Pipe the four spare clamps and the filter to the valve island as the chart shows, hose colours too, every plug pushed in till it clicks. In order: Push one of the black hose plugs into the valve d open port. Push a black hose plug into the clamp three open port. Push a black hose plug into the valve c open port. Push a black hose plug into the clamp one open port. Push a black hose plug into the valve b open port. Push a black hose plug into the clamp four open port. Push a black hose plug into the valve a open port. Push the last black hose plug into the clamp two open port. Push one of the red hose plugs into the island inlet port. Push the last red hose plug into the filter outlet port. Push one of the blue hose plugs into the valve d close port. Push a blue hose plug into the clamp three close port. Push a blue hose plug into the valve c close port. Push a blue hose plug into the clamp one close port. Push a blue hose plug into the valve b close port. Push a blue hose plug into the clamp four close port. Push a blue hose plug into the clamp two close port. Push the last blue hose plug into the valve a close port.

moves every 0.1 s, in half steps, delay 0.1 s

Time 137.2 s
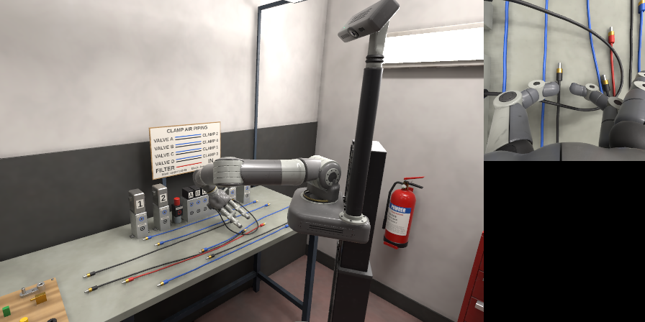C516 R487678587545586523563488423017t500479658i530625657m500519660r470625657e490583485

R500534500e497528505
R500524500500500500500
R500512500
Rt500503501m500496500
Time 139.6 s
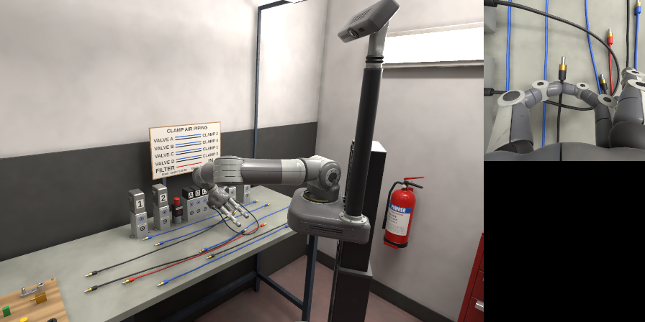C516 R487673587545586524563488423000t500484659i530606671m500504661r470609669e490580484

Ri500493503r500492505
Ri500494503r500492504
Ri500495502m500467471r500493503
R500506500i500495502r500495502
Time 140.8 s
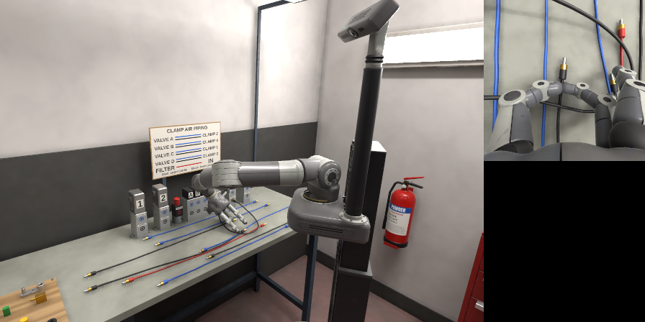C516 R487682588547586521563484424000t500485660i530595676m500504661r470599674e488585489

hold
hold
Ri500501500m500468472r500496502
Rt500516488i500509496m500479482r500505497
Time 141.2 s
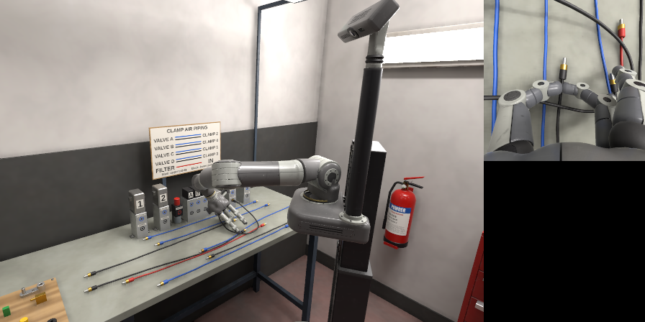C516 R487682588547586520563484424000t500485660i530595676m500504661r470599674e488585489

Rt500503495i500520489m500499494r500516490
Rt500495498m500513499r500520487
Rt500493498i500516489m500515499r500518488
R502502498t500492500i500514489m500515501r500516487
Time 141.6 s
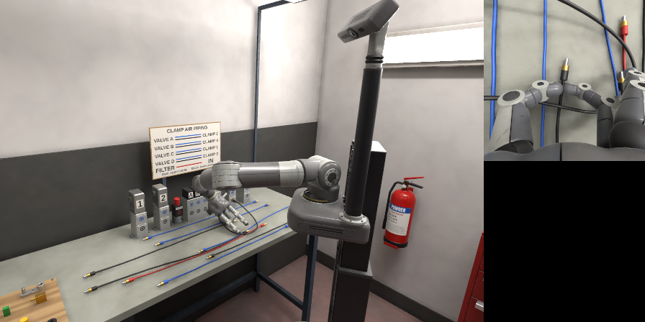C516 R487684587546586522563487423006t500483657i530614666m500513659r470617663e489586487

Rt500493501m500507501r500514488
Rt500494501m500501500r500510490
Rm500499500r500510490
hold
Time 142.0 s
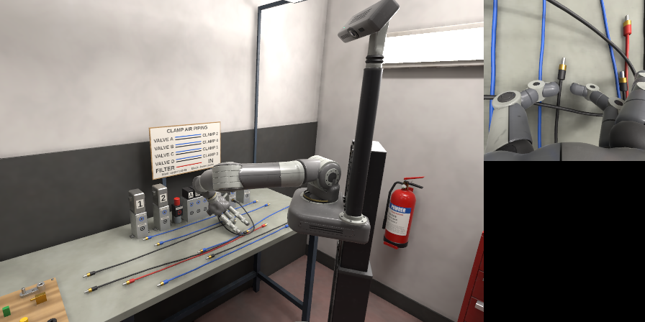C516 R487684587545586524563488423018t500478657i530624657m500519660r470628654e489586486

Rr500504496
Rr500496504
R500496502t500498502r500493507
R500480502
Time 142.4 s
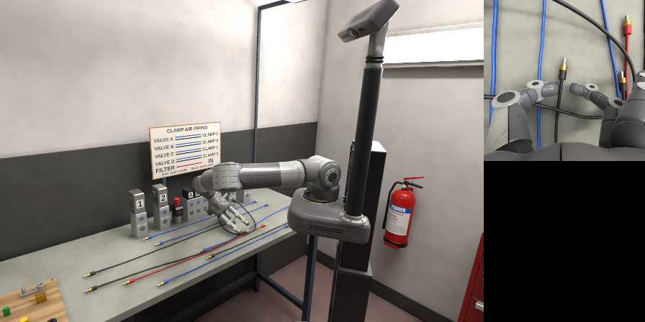C516 R487683587545586524563488423019t500477657i530624657m500519660r470629653e489586485

R498462502t500499502r500495504
R500452500t500500501r500498502e503476495
R502454500t500501500e504482491
R500474500t500502499e502488498
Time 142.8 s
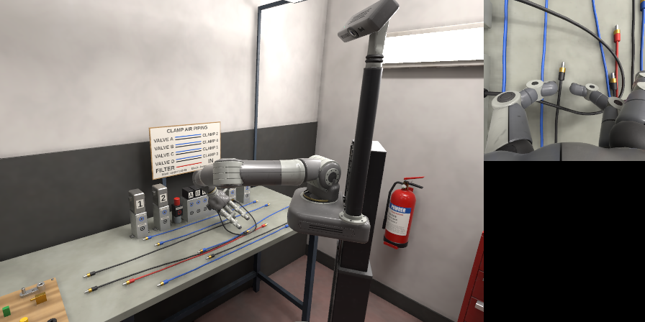C516 R487674587545586524563488423020t500476659i530624657m500519660r470625657e490581484

R500492500t500503499
hold
R500500500
R500504500500502500500
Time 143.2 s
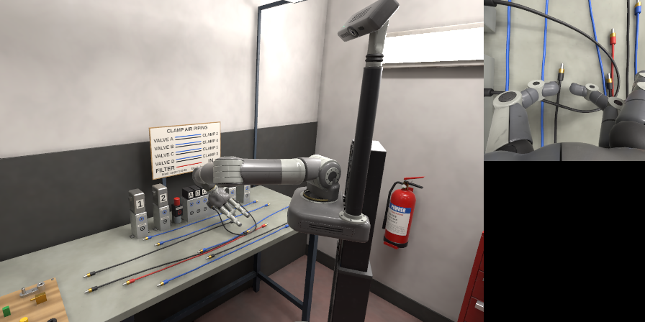C516 R487673587546586524563488423017t500479658i530624657m500519660r470625657e490580484

R500520502500510500500
R500536502500516500500
R500544502500512500500
R502544500
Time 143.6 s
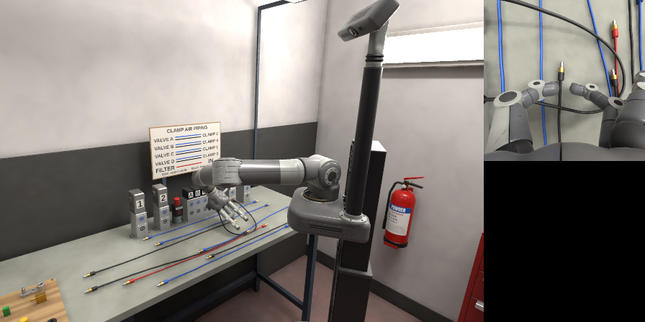C516 R487680587548586520556488418017t500479658i530624657m500519660r470625657e489584488

R502532500
R500522500
R500514500
Rt500504500m500495500
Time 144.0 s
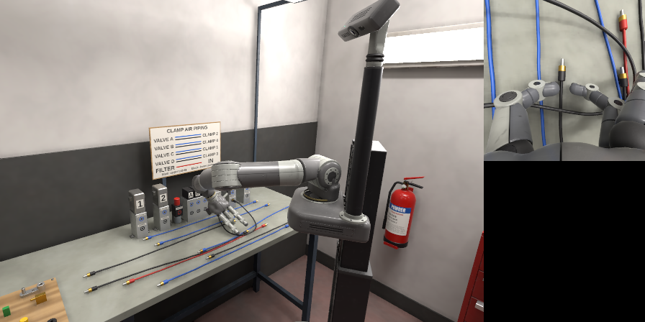C516 R488684587547586519556488418016t500480657i530624657m500519660r470626655e488586489

hold
Rm500495500
Rt500504500m500495500
Rt500499500m500495500
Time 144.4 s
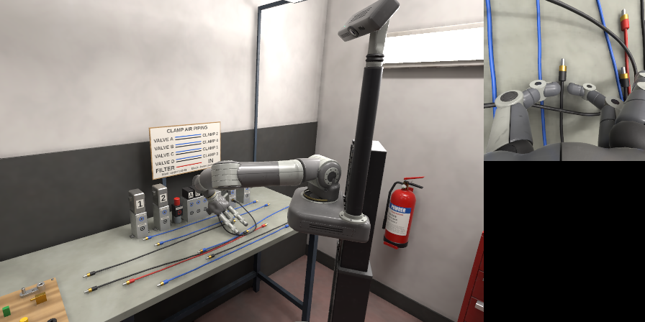C516 R487684588547586519556488418009t500481658i530624657m500514660r470627655e488586489

Rm500495500
Rm500495500
Rm500495500
Rm500495500
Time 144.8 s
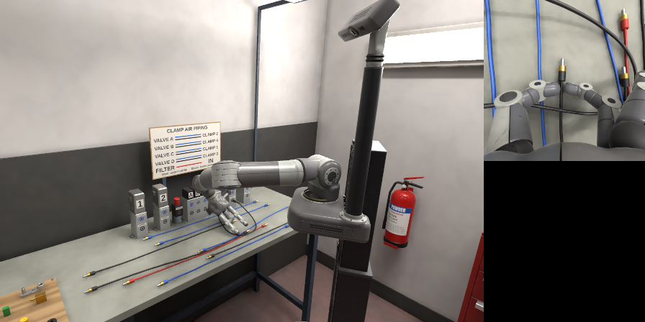C516 R488684587547586519556488418004t500480657i530624657m500508660r470627655e488586489

Rm500495500
R499506496t500504500m500496498r500497503
R499498496t500511496i500495504m500487491r500494505
R500486498t500519491i500493506m500477482r500493507
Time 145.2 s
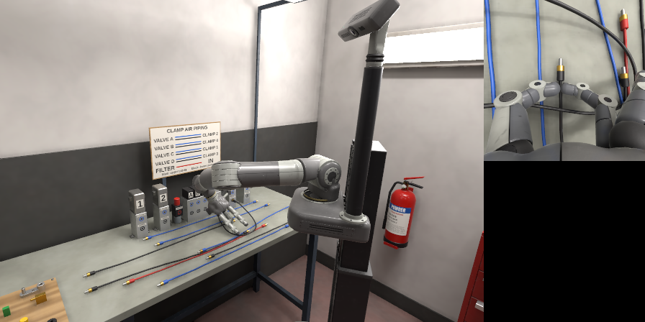C516 R488684587547586519556488418000t500482657i530624658m500503659r470626656e488585489

R502468498t500523486i500493506m500471475r500492507
R502456500i500492506m500470475r500492506
R500454500t500523485i500492506m500469474r500492506
R500462502i500492506r500492506
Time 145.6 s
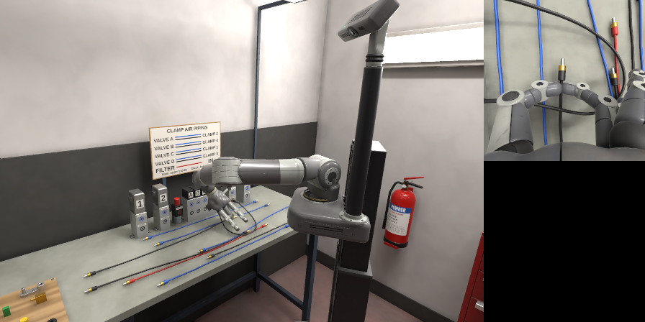C516 R488675587547586520556488418000t500484658i530614665m500504660r470616664e489580488

R500480500i500492505m500468473r500492505
R500494500t500523484i500492505r500492505
Ri500492505r500492505
Ri500492504r500492505
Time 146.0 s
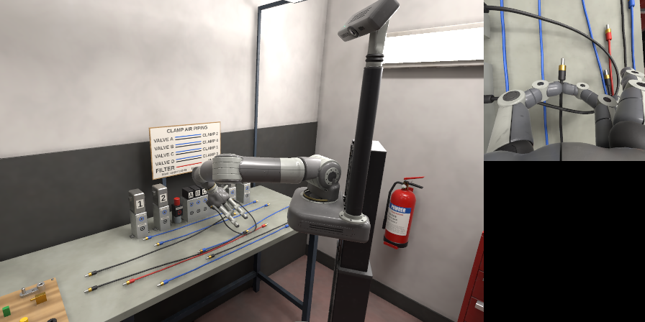C516 R488673587547586520556488418000t500485659i530605672m500504661r470607670e489579487

Rt500523483i500494503r500492505
Rr500493504
R498498500500498500500i500496502
R494486499500486498500i500496502e506500482
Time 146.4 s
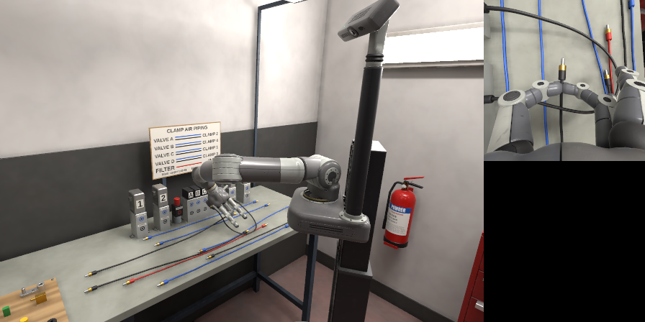C516 R487672587547586520556488418000t500485659i530599675m500504661r470598675e489579487

R492472500498472498500e513498465
R487462499498460498500i500497501e518490457
R485458499497452497500r500499500
R484460501499450496500
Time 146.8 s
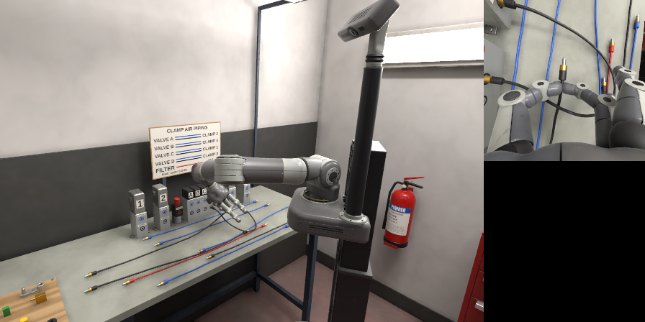C516 R485665587541586531577485438000t500485659i530594677m500504661r470597676e493577479

R482468500499450496500r500499500
R484480499499448496500r500498501
R484490501501448496500
R484498501501450496500
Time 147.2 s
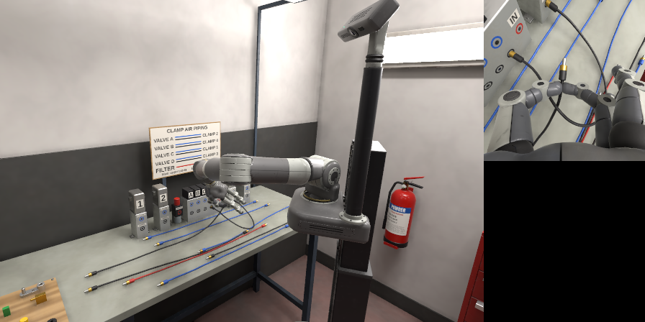C516 R480660588529585545595482474000t500485659i530594677m500504661r470595676e498574469

R482504500501450496500r500499500e520500467
R482506500501448496500e520494469
R484506499501448496500e518482478
R484506499502450498500e516472486
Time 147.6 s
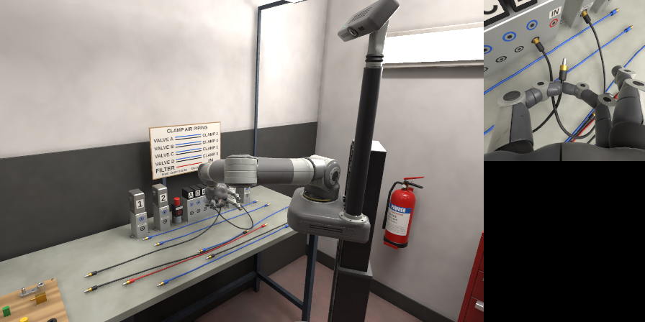C516 R476661588512584553597478512000t500485659i530594677m500504661r470594676e502572464

R484506499500450498500e511466496
R484506501502452498500e508458507
R484506501502456498500e504458511
R479518508502458498500e493488516
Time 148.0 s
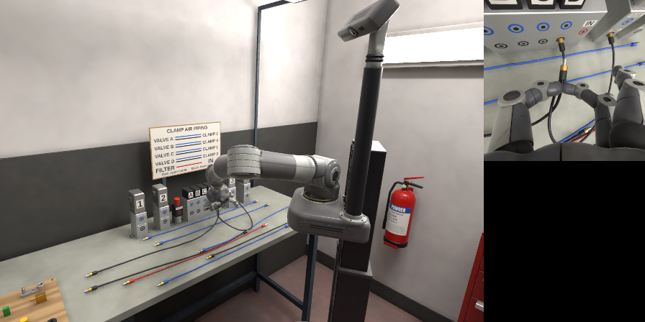C516 R472662588494583555585476546000t500485659i530594677m500504661r470594676e504564465

R473534518502460498500e481524516
R472544524502472500500e474526530
R476542523e475518534
R487528515500496500500e484514522
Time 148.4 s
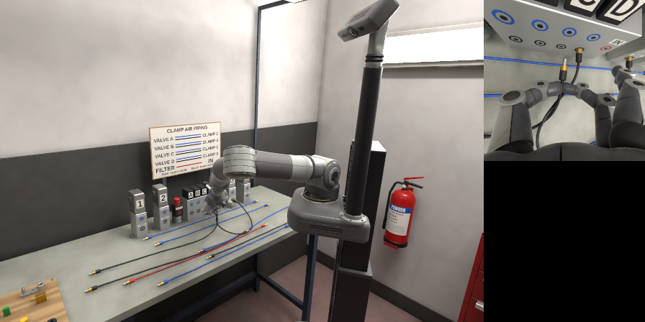C516 R466671593484583554574474562000t500485659i530594676m500504661r470594676e499568470

R495510505500498500500
hold
hold
hold
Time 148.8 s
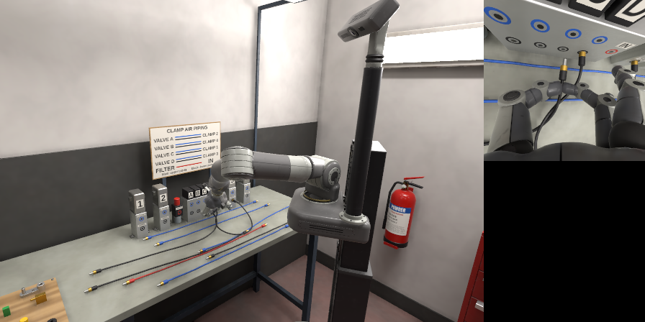C516 R465672594483583554574474563000t500485659i530594676m500504661r470594676e498569471

hold
hold
hold
hold
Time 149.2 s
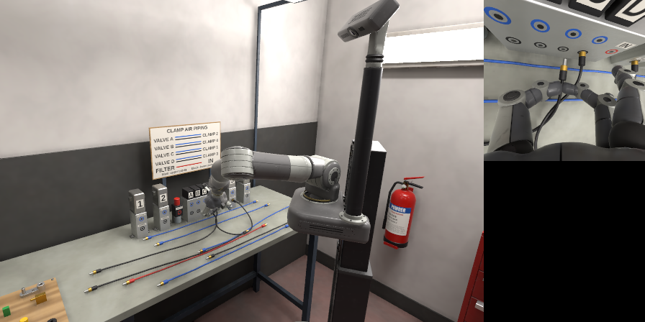C516 R465672594483583554574474563000t500485659i530594676m500504661r470594676e498569471

hold
hold
hold
R495502503500496500500
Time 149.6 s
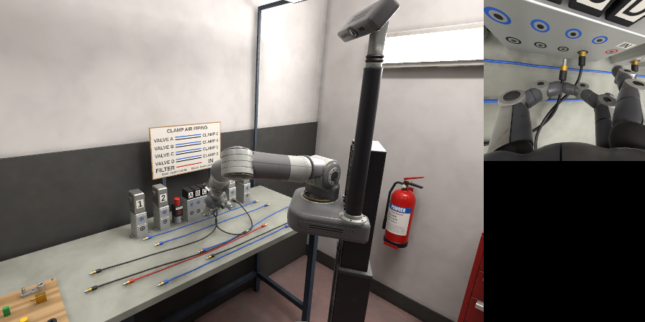C516 R465672594483583554574474563000t500485659i530594676m500504661r470594676e498569471

R491500508500492500500
R492500510500492500500
R492500512500492500500
R490500512500494500500
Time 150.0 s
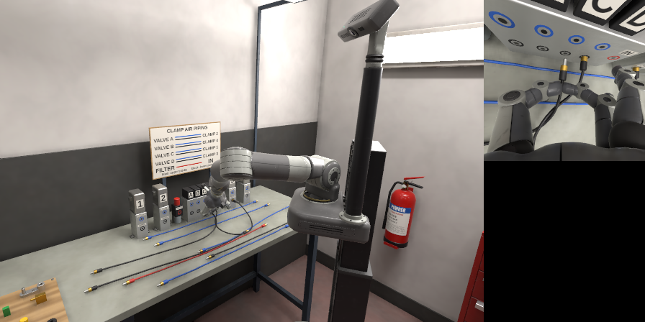C516 R463672596480583553569474567000t500485659i530594676m500504661r470594676e497570473

R490500512
R490500512500504500500
R490500512500510500500
R490500512500516500500
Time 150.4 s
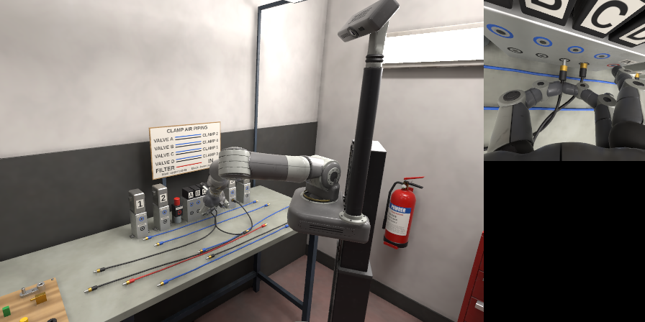C516 R461672598482583553571474565000t500485659i530594676m500504661r470594676e495570476

R489498517500518502500
R486498521500514502500
R490500522500510500500
R489500523
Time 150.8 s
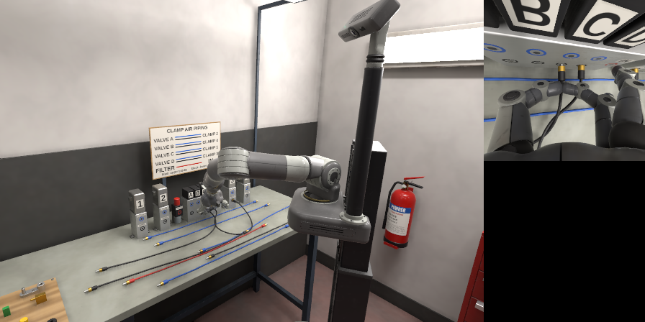C516 R460672600487583554577474558000t500485659i530594676m500504661r470594676e494571478

R490502519
R489498515502504502500
R488500513
R492500510
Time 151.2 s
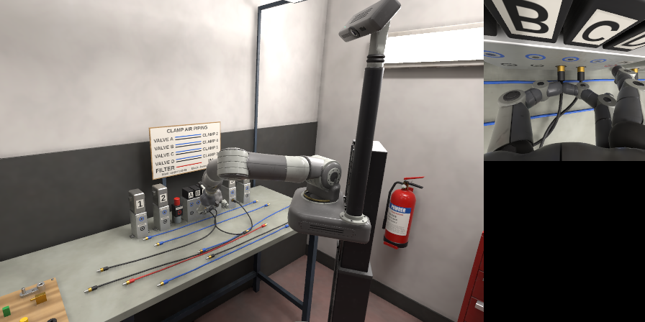C516 R460672600488583555578474557000t500485659i530594676m500505661r470594676e494572478

R495500505
R500500500
R503500495
R503500495
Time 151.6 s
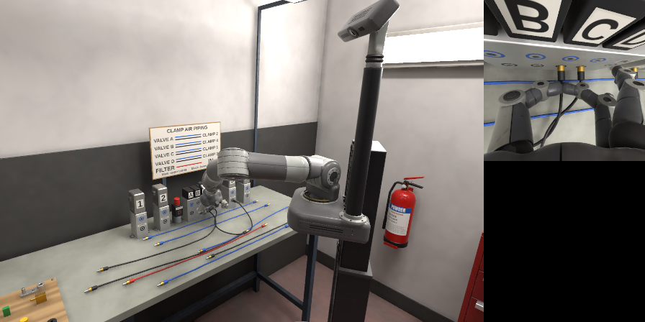C516 R460672600488583555578474556000t500485659i530594676m500504661r470594676e494571477

Rt500522484m500469473r500499500
Rt500519487i500496501m500473479r500496502
Rt500516489i500493503m500477483r500493503
Rt500514491i500494502m500480486
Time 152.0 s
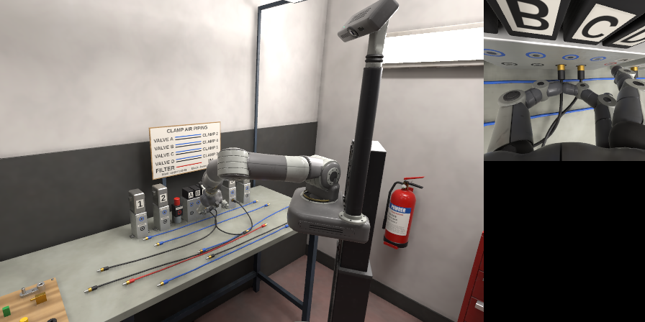C516 R460672600488583555579474556000t500485659i530591678m500504661r470591678e495571477

Rt500510493i500506498m500488490r500506498
Rt500501496i500517492m500503496r500524487
Rt500495498i500524487m500513498r500527485
Rt500494499i500528482m500514499r500527482
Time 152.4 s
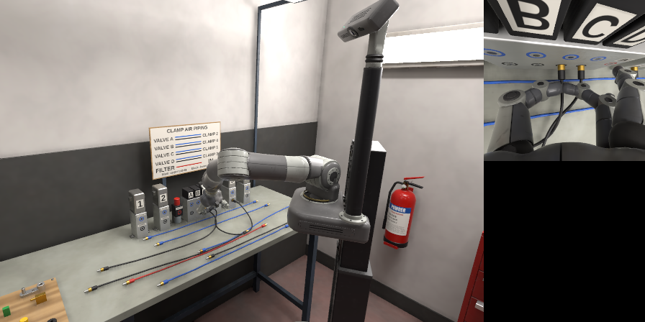C516 R460673600488583555578474556000t500485657i530603672m500508659r470607670e495572477

Rt500493500i500519487m500513501r500517487
Rt500496500i500514490m500506501r500510492
Rt500499500
hold
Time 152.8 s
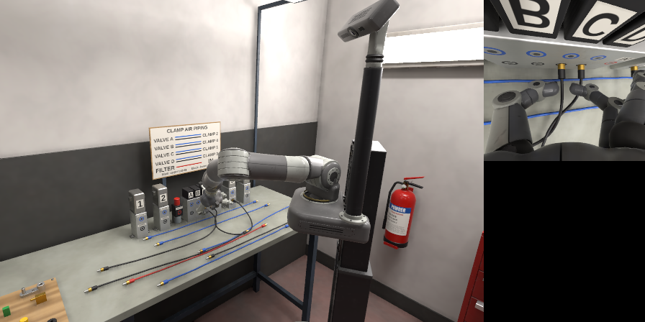C516 R460672599488583555578474556018t500479657i530624657m500519660r470625657e495571477

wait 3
R502498498
R502486491
R506472480
R517456466
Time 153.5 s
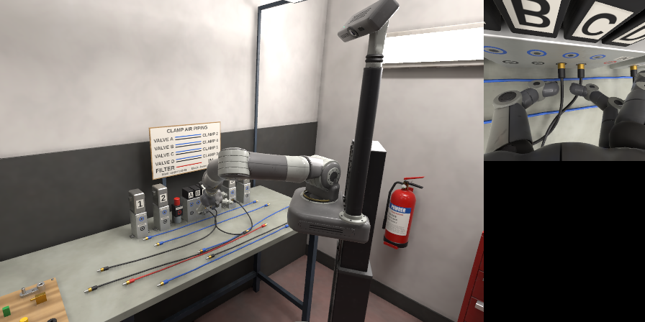C516 R460670598488583555578474556017t500479658i530625657m500519660r470625657e496569474

R522446450500496500500
R497454429498484500500
R461470412498474500500
R434486410498466500500e540476457
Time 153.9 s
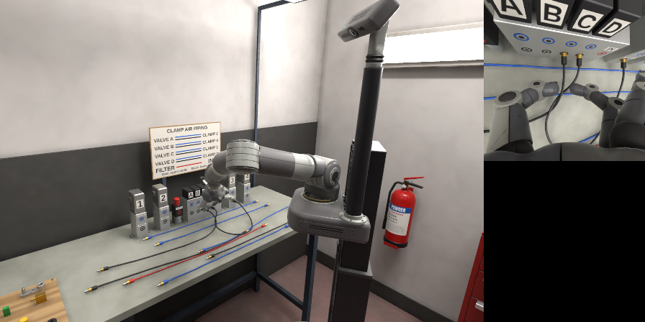C516 R461660584482583553573475563017t500479658i530625657m500519660r470625657e506559463

R422496410497462503500e529484471
R418500413497460503500
R416500414496460501500
R416500412494460501500
